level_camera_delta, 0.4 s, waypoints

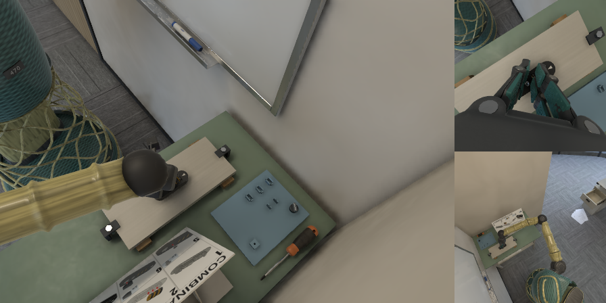R -90 727 321, 6 93 37, 99 -1 -15, 14. Base. Camera 1595, 8 87 49, 100 -10 0

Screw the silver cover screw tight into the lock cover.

R495501501500454500500 B500500500
